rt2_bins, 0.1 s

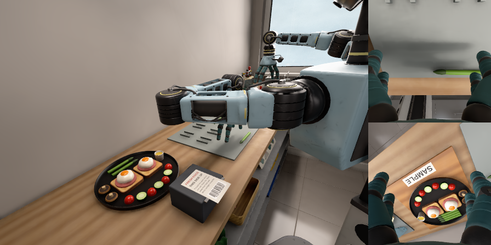R 564 -216 218, 0 0 -100, 0 100 0, 112, tips 19 -66 131, 19 66 131, -19 66 131, -19 -66 131. L 365 165 62, 0 1 -100, 51 -86 -1, 112, tips 18 73 127, 19 -73 127, -19 -73 127, -19 73 127. Base. Camera -210 573 418, 87 -30 -39, -35 -93 -8

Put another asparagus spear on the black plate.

0 128 128 128 128 128 128 0 128 128 128 128 128 128 128 128 128 128 128 128 130 115 128 128 128 128 0 128 128 128 128 128 128 128 128 128 128 128 128 128 128 128
